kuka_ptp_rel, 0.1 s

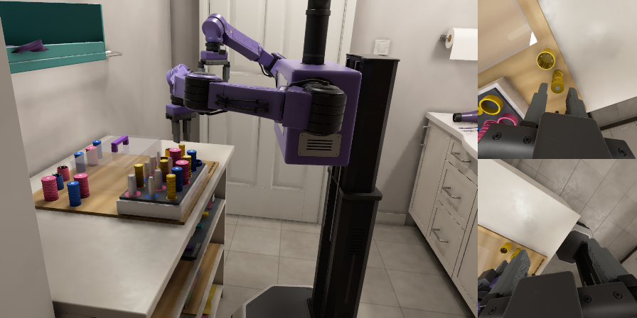R joints 157 89 53 123 45 152 -149, 353 -372 1062, 0 0 -100, -83 -55 0, 94. L joints 93 -14 87 62 -52 -106 66, 451 -171 897, 0 0 -100, -70 -72 0, 32. Torso joints 688. Camera 254 1028 1266, -1 -94 -34, -100 -1 4

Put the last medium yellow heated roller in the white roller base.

L: PTP_REL {A1 -0.33, A2 -0.17, A3 -0.25, A4 -0.20, A5 -0.39, A6 0.40, A7 -0.23}
